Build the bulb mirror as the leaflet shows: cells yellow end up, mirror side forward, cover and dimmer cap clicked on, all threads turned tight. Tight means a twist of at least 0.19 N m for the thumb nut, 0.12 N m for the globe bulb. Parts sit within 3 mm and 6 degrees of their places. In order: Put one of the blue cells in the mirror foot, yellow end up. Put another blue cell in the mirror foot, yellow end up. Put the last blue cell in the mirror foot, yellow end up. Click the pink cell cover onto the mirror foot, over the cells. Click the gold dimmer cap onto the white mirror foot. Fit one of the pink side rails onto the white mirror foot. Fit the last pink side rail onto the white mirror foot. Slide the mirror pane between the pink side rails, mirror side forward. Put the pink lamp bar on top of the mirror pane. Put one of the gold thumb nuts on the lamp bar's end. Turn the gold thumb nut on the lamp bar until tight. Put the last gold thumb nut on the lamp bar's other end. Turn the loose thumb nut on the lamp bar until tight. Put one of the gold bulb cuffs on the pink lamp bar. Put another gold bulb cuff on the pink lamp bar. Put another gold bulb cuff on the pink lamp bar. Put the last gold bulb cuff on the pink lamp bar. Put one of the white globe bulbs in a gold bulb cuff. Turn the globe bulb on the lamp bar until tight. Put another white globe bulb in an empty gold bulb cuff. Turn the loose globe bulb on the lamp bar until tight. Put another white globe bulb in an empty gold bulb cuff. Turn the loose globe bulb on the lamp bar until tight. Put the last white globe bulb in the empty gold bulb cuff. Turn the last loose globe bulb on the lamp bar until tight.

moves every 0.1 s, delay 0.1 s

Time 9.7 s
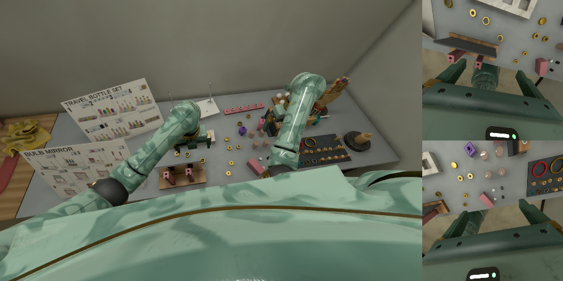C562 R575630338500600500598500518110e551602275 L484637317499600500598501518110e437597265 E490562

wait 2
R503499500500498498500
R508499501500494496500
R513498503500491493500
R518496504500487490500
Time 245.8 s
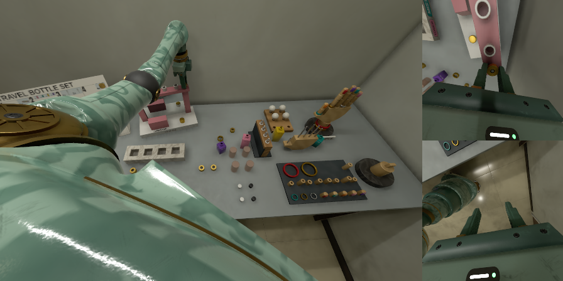C556 R623595238500600500600500492055e624534166 L470612410499600499509501600023e455562340 E535556

L500499500500514500500
L500499500500527500500
L500499500500539500500
L500499500500547500500
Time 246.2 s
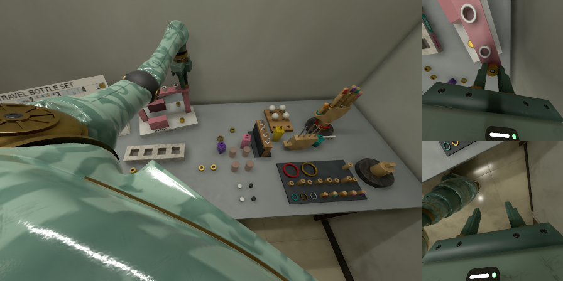C556 R623595238500600500600500492055e624534166 L470612411499600500537501593023e455562340 E535556

L500499500500550500500
L500499499500551500500
L500499499500550500500
L500499499500551500500
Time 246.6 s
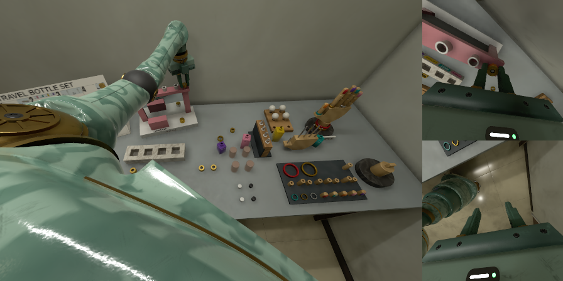C556 R623595238500600500600500492055e624534166 L470612410499600500590501543023e453562340 E535556

L500499500499551500500
L500499500499551501500
L500499500500550500500
L500499499500550500500
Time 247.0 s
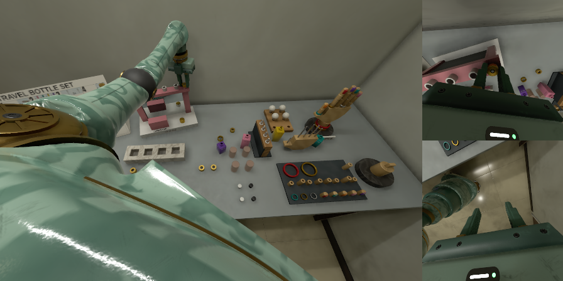C556 R623595238500600500600500492055e624534166 L470612411499600499595501468023e453561341 E535556

L500499499500550500500
L500499499500551500500
L500499499500551500500
L500499500500550500500
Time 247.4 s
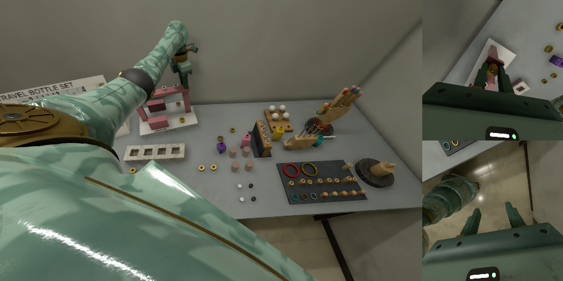C556 R623595238500600500600500492055e624534166 L470612410499600500546500411023e452561341 E535556

L500499500499550500500
L500499500499551500500
L500499500500551500500
L500499500500549500500
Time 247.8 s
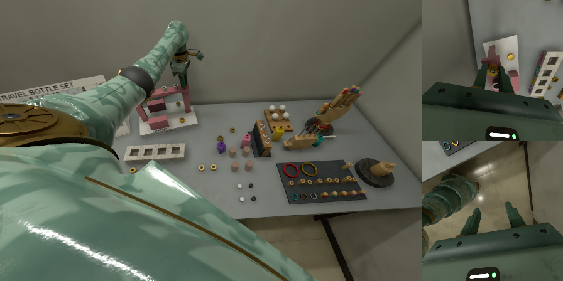C556 R623595238500600500600500492055e624534166 L470612411499600500472499404023e451560341 E535556

L500499500500543500500
L500499500500534500500
L500499500500519500500
hold
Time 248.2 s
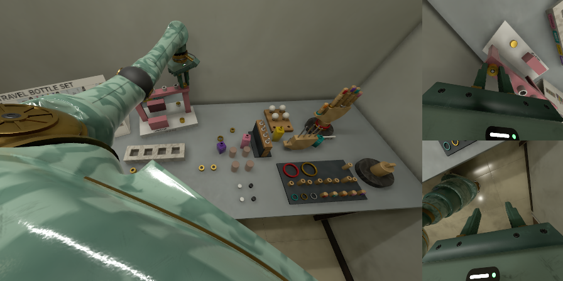C556 R623595238500600500600500492055e624534166 L470612411499600500424499435023e451560341 E535556

hold
L500499500500499500512
L500499500500497500500
L500499499500485500500
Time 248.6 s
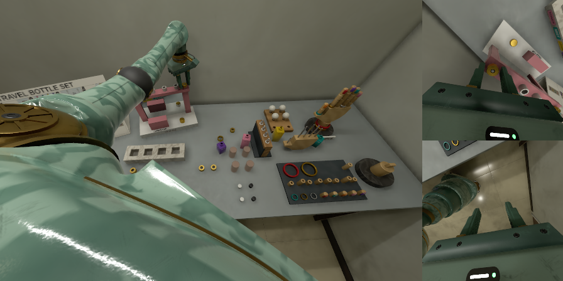C556 R623595238500600500600500492055e624534166 L470612411499600500423499436035e451560341 E535556

L499500499500471500500
L499500500500458500500
L500500500500449500500
L500499499500445500500
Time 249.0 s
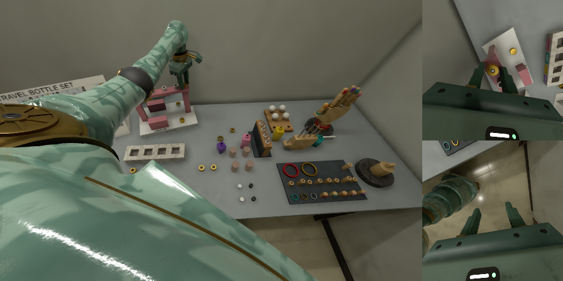C556 R623595238500600500600500492055e624534166 L470612411499600500463499407035e451560341 E535556

L500500499500444500500
L500500500500444500500
L500500500500443501500
L500499499500443500500
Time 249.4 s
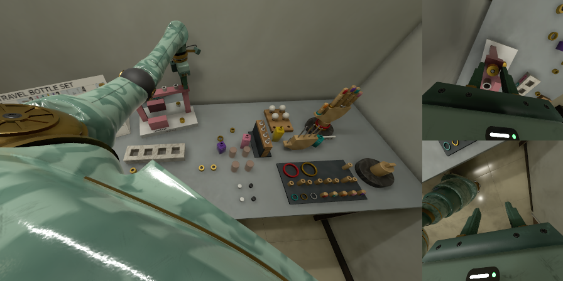C556 R623595238500600500600500492055e624534166 L470612411499600500545500411035e452560341 E535556

L499499499500443500500
L499500500500444500500
L500500500500444500500
L500500499501443500500
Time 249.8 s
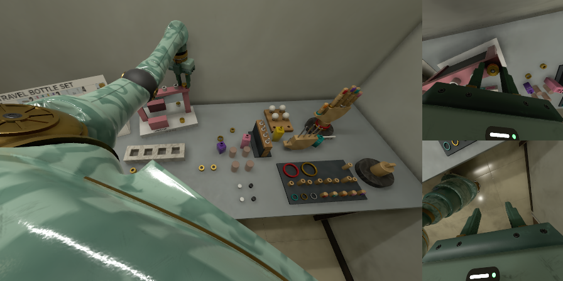C556 R623595238500600500600500492055e624534166 L470612411499600499597501475035e454561341 E535556

L500500499501443500500
L500500500500444500500
L500499500500444500500e501499501
L500499500500444500500
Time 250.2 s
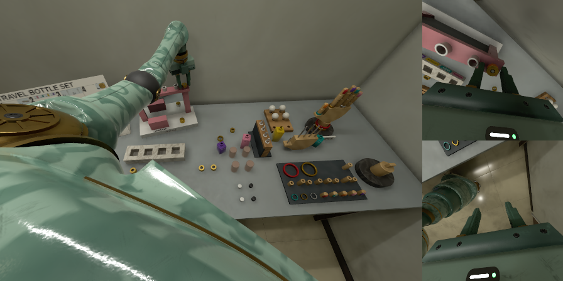C556 R623595238500600500600500492055e624534166 L470612411499600499582501557035e455562340 E535556

L499500500501445500500
L500500500501453500500
L499500499500464500500
L500499499500480500500
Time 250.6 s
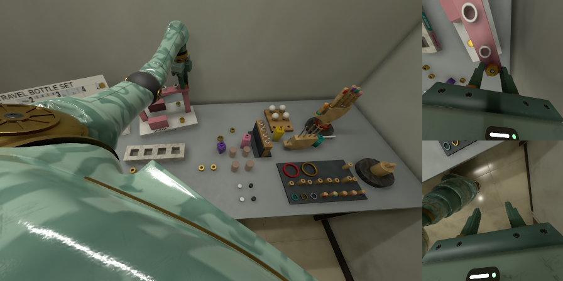C556 R623595238500600500600500492055e624534166 L470612411499600500521500598035e456562340 E535556

hold
hold
hold
L500500500500500500465
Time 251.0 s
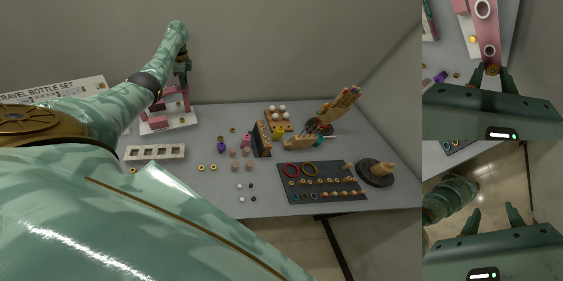C556 R623595238500600500600500492055e624534166 L470612410499600500510500600035e456563340 E535556

L500500500500501500500
L499499500500507500500
L499499500500518500500
L499499500500529500500
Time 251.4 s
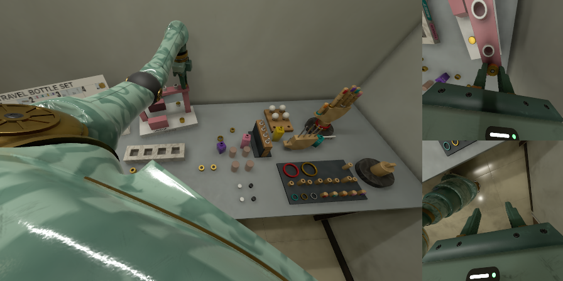C556 R623595238500600500600500492055e624534166 L470612410499600500517501598023e456563340 E535556

L500499500500538500500
L500499500500543500500
L500499500500544500500
L500499500499543500500
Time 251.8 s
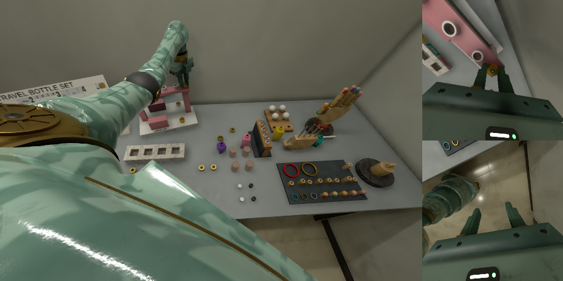C556 R623595238500600500600500492055e624534166 L470612410499600500569501573023e455563340 E535556

L500499500499543500500
L500499500500540500500
L500499500500534500500
L500499500500528500500
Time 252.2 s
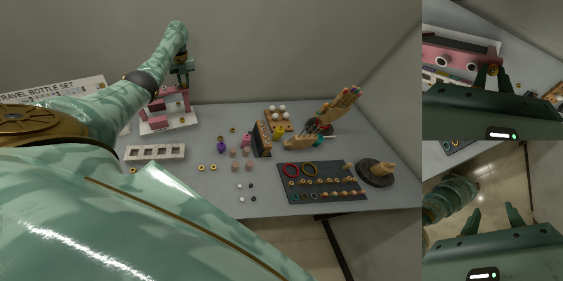C556 R623595238500600500600500492055e624534166 L470612410499600500598501520023e454562340 E535556

L500499500500525500500
L500499499500523500500
L500499499500523500500
L500499499500520500500
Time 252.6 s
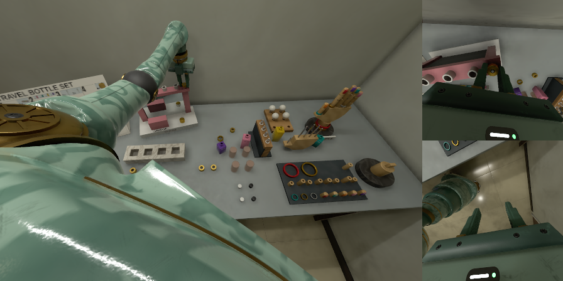C556 R623595238500600500600500492055e624534166 L470612410499600500598501482023e453562340 E535556

L500499499500513500500
L500499500500509500500
L500499500500508500500
L500499500500508500500
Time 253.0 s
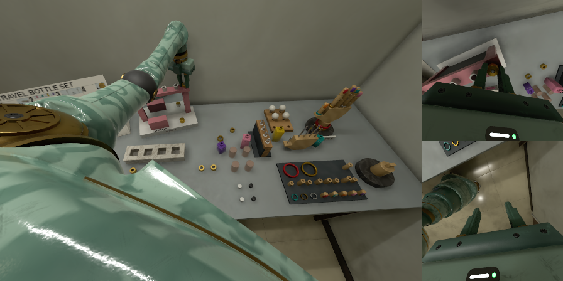C556 R623595238500600500600500492055e624534166 L470612411499600500593501464023e453562341 E535556

L500499500500497500500
hold
hold
hold
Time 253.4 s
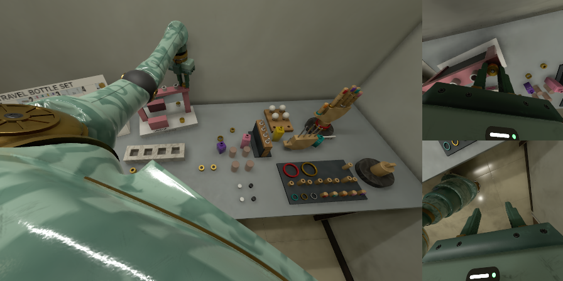C556 R623595238500600500600500492055e624534166 L470612410499600500593501464023e453562341 E535556

hold
L500500500500508500500
L500500500500516500500
L500500500500512500500
L500499500500505500500
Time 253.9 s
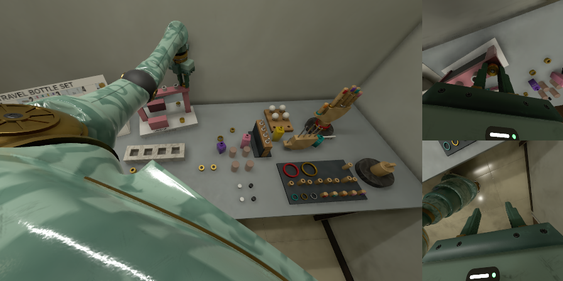C556 R623595238500600500600500492055e624534166 L470612411499600500588501452023e453561341 E535556

hold
hold
L500499499500501500527
hold
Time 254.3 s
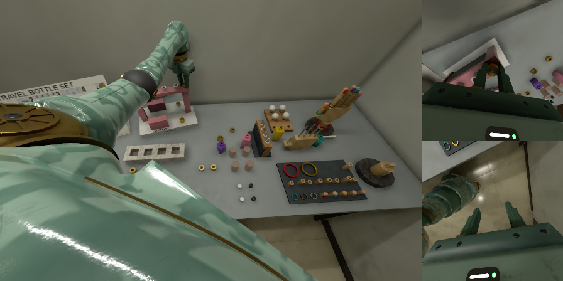C556 R623595238500600500600500492055e624534166 L470612411499600500587500451028e453561341 E535556

hold
L499500500
L499495500
L500486500
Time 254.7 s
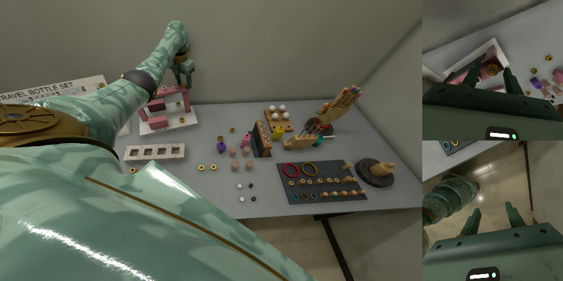C556 R623595238500600500600500492055e624534166 L470611410499600500587500450050e453561341 E535556

L496480494
L487479484
L475484475
L466492467e449519481
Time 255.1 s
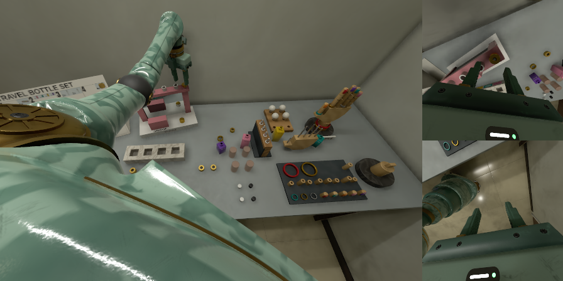C556 R623595238500600500600500492055e623534166 L466603406499600500587501450050e449564339 E535556

L463501462e431507478
L463506460e428496475
L465510460e437494471
L466514461498500499500e448497468
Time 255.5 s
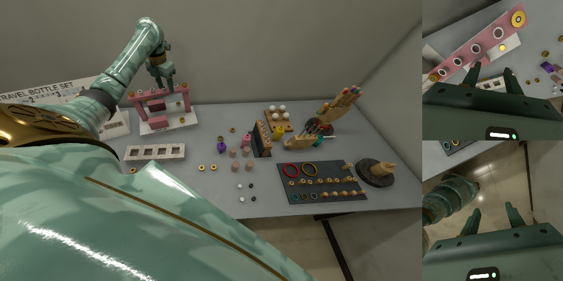C556 R623595238500600500600500492055e624534166 L451604391499600502587502450050e423569330 E535556

L466518462e458502465
L467522463e467508463
L468524465e475514460
L468524465e482518459
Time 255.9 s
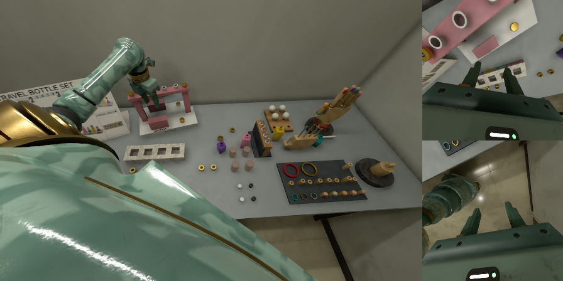C556 R623595238500600500600500492055e624534166 L437612375500600501587501450050e404570315 E535556

L468524465e487520457
L467525465499499500500e492521455
L466525465e496520454
L467525465e500519455
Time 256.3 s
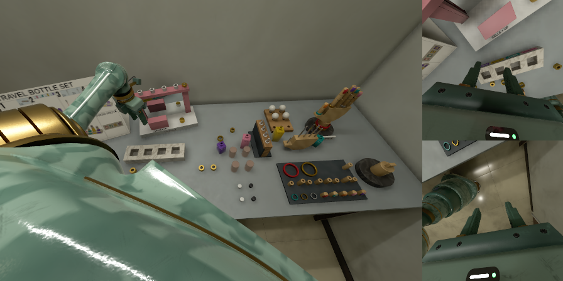C556 R623595238500600500600500492055e624534166 L423622360500600501587500451050e398579296 E535556

L468525465e503518455
L468525465e506516456
L468526465
L468526465
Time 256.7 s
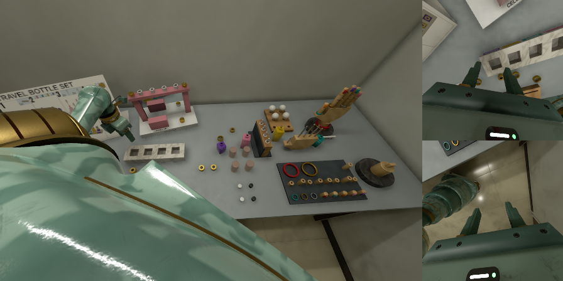C556 R623595238500600500600500492055e624534166 L409633346500600500587500451050e399587276 E535556

L467525465
L468524465e511507465
L470523467e512506469
L472521470
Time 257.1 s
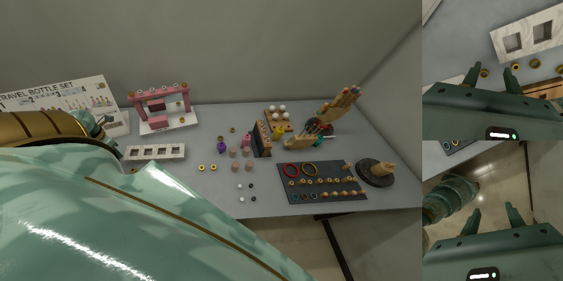C556 R623595238500600500600500492055e624534166 L395643331501600500587499451050e403590260 E535556

L477517476
L484512483
L491507490
L497503496
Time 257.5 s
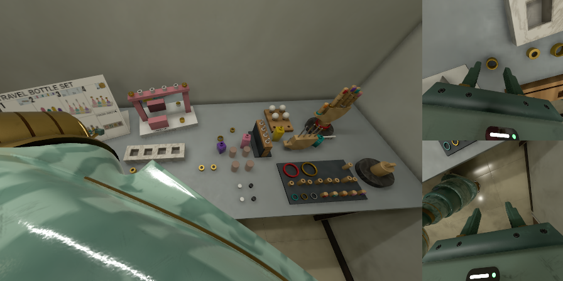C556 R623595238500600500600500492055e624534166 L386650321500600500587500451050e405591252 E535556

hold
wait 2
L500499500501500500500
hold
L500500500
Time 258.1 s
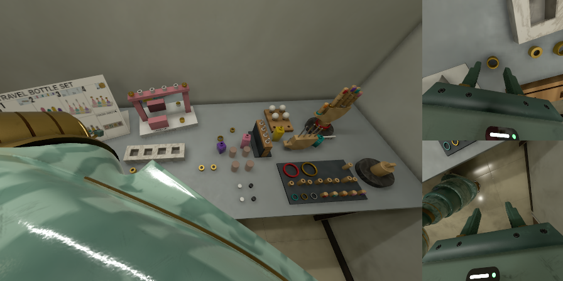C556 R623595238500600500600500492055e624534166 L386650321500600500587500451050e406591251 E535556

hold
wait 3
L500500501
hold
hold
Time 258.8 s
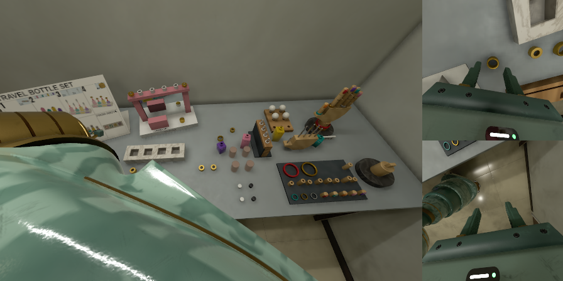C556 R623595238500600500600500492055e624534166 L386650321500600500587500451050e406591251 E535556

hold
L501508500
L501517500499499500500
L501521500
L500519500
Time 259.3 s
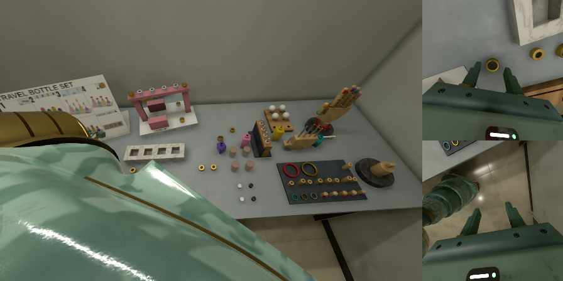C556 R623595238500600500600500492055e624534166 L386654321500600500587500451050e407592252 E535556

L500514500
L500507500e506504501
L500503500
hold
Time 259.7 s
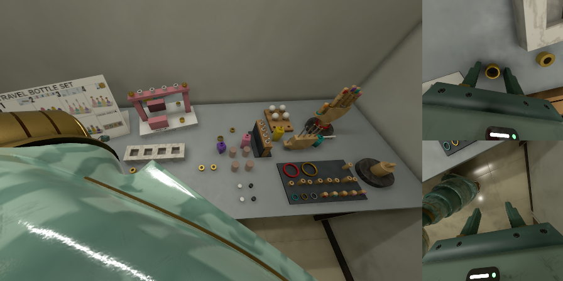C556 R623595238500600500600500492055e624534166 L386660321500600500587500451050e409594254 E535556

hold
hold
L500499499500500500460
L500499499500500500460
L500500500500500500460
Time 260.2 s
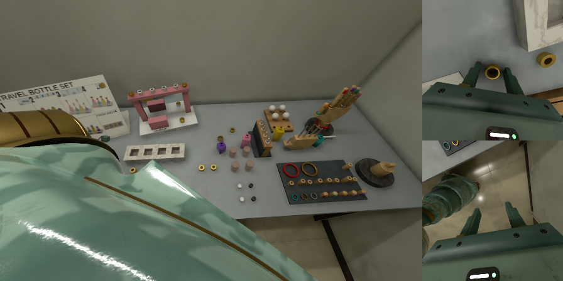C556 R623595238500600500600500492055e624534166 L386661321500600500587500451049e409594254 E535556

L500500500500500500490
L500500500500500500490
L500500500500500500490
L500494500
L500484500
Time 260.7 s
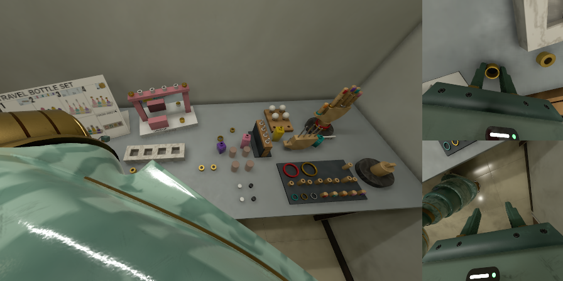C556 R623595238500600500600500492055e624534166 L386661321500600499587500451030e409594254 E535556

L502474506500502501500
L507467517499506501500
L512464527498509501500
L514465533498510502500e484491530
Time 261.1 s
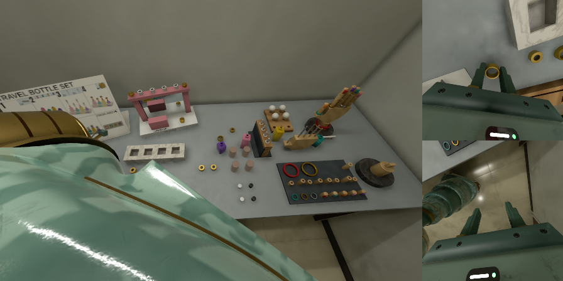C556 R623595238500600500600500492055e624534166 L388651325499600500585501448030e406592255 E535556

L515465536498511502500e484490535
L516465536498511502500
L516465536498511502500
L515466536498512502500
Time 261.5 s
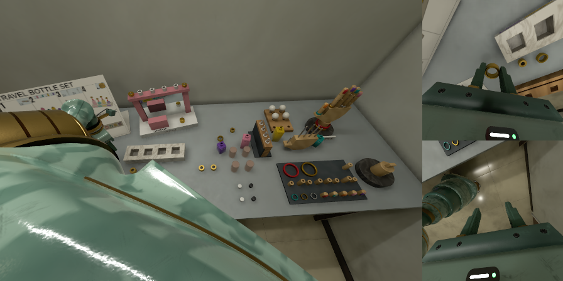C556 R623595238500600500600500492055e624534166 L394635339495600497576502435030e398586269 E535556

L515466535498512502500
L515465535499511502500e490475542
L515465536499511502500e494473542
L515466535499511503500e497470542
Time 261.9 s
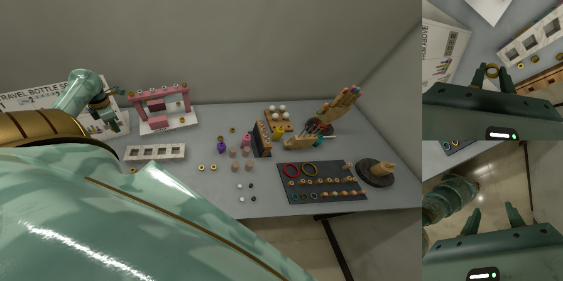C556 R623595238500600500600500492055e624534166 L401620355490599496563503423030e392576287 E535556

L516467537498513503500e501468543
L517471539498515503500
L517477538498514502500
L515486534499510501500
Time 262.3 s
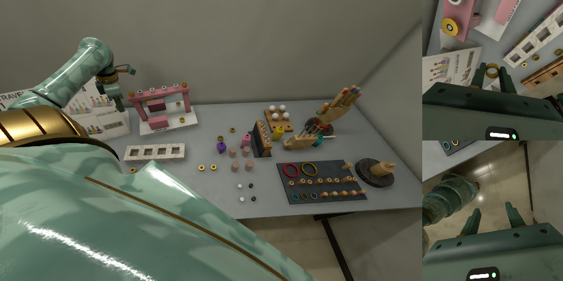C556 R623595238500600500600500492055e624534166 L409607371484599494547502412030e393561307 E535556

L514492532500507501500e518487530
L514496533500506501500e526503528
L515501535500507501500
L516505533499507501500
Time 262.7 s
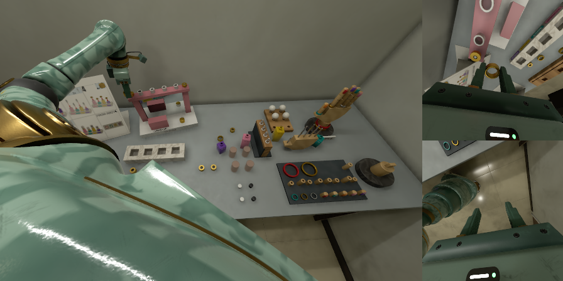C556 R623595238500600500600500492055e624534166 L414602386481598494536501407030e401554321 E535556

L514505525500506501500
L510504515501505501500
hold
hold
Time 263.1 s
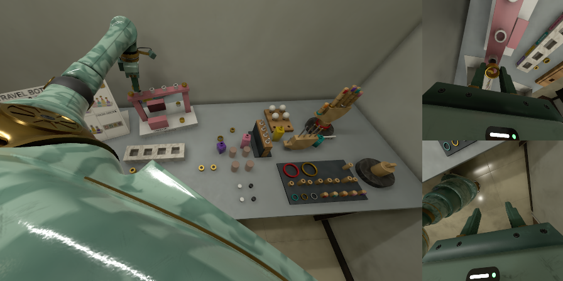C556 R623595238500600500600500492055e623534166 L419604396480598494528500404030e414559329 E535556

L501500500500500500500
L501500500
hold
hold
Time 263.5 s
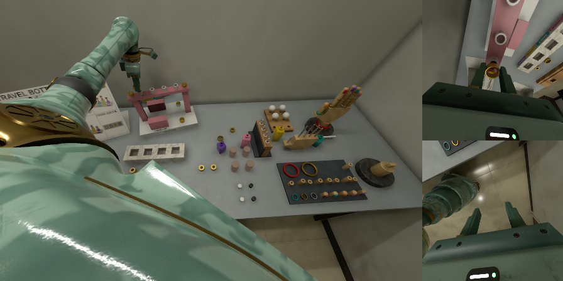C556 R623595238500600500600500492055e624534166 L419604396479598494528500404030e414559330 E535556

hold
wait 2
L501502500
L502503500499499501500
L503504500
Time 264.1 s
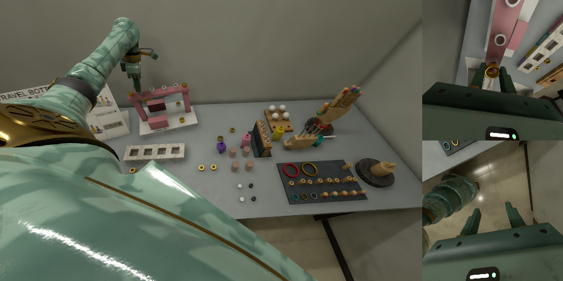C556 R623595238500600500600500492055e624534166 L420605396479598494528500404030e414560330 E535556

L503504500499499501500
L502504500
L501505500
L499504499500500499500
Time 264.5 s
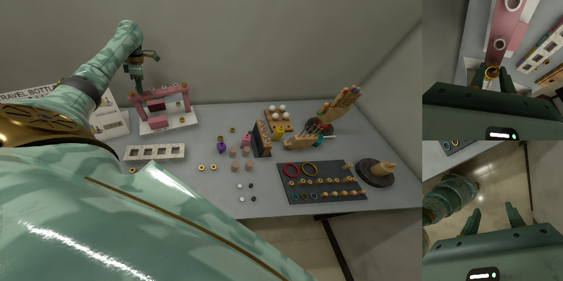C556 R623595238500600500600500492055e624534166 L421606397478597492529499404030e417561331 E535556

L496502499500500498500
L496501499501500496500
L497501499502500493500
L497501499503500491500
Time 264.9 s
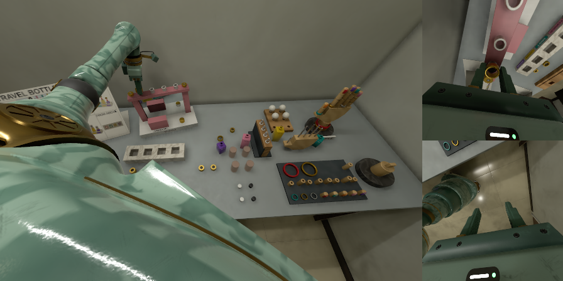C556 R623595238500600500600500492055e623534166 L420608396483598493529498404030e415561330 E535556

L498501499503500491500
L498502499502500493500
L498503499501500495500
L499505499501500497500
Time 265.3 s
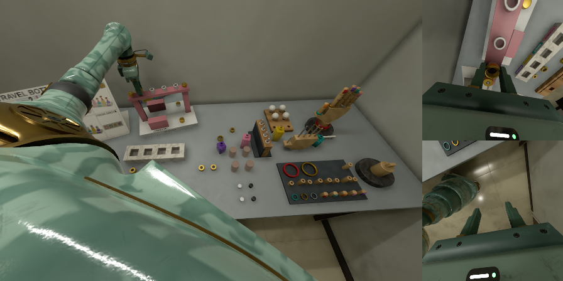C556 R623595238500600500600500492055e623534166 L420608397497600497529499404030e411561327 E535556

L499506499
L499506499
L499505499
L499504499
